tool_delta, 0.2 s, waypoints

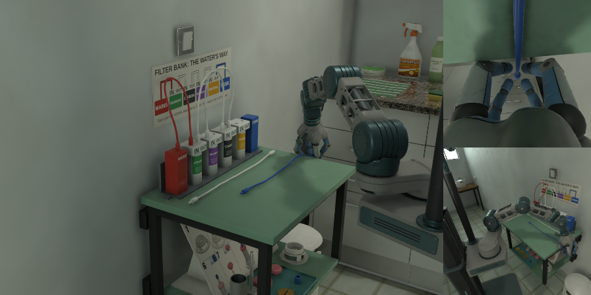R 349 742 1956, 12 95 31, -18 -28 94, 32, tips 0 -25 157, 25 0 157, 0 25 158, -25 0 157. Camera 719, 0 34 94, 100 -1 0

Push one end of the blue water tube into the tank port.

R500501499499499501499t500502500i498500500m500497500r502500500
